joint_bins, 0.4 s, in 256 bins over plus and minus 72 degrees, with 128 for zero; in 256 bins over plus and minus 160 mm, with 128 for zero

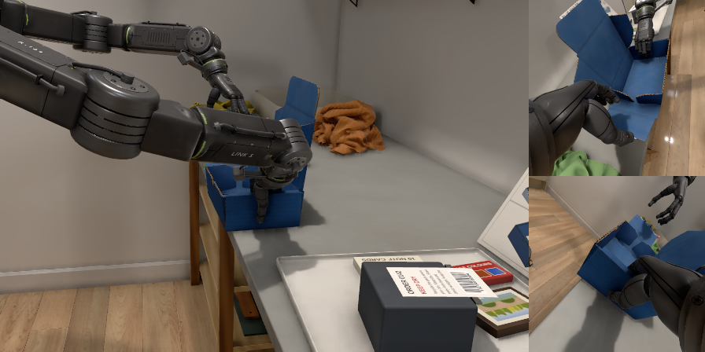R joints 65 27 -78 54 115 -61 -80, 588 -109 26, 1 11 -99, 1 99 11, 8, tips 14 34 103, 14 53 106, 3 56 103, -10 54 102, -23 55 92. L joints 76 49 -80 84 98 -59 -12, 573 193 147, -19 -7 -98, -69 72 8, 61, tips 12 -5 104, 18 -73 105, 3 -83 105, -10 -87 102, -23 -80 90. Torso joints 725. Base. Camera 331 -1029 390, 26 92 -28, 96 -27 3

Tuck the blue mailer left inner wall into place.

128 128 128 127 128 128 128 0 128 128 128 128 128 128 128 128 128 128 128 128 128 128 128 129 137 126 133 133 132 144 183 128 128 128 128 128 128 128 132 128 128 132 128 128 130 128 129 128 128 128
